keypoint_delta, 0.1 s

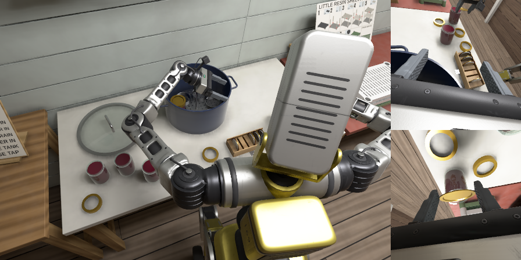R 541 788 659, 38 90 20, -41 -2 91, 64. L 131 687 703, 90 43 -6, -4 -6 -100, 96. Base. Camera 931, 1 81 58, 100 -2 0

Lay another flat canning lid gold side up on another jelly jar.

R536513507542470523544472514 L522520492512465499520451499
